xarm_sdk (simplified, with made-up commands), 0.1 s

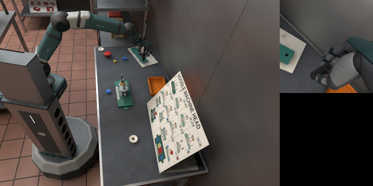R 340 -588 141, 1 -1 -100, 41 -91 1, 12, tips 16 31 124, 24 59 125, 6 58 125. Base. Camera -693 -677 883, 68 6 -73, 16 -98 7
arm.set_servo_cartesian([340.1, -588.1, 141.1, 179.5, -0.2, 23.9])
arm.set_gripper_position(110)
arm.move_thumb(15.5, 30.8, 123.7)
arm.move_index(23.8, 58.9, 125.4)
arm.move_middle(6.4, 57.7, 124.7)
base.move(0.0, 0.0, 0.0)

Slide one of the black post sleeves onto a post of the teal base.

arm.set_servo_cartesian([283.6, -580.4, 147.0, 179.9, 0.2, 19.7])
arm.set_gripper_position(0)
arm.move_thumb(16.4, 39.3, 121.4)
arm.move_index(23.2, 54.6, 123.6)
arm.move_middle(6.2, 54.8, 123.2)
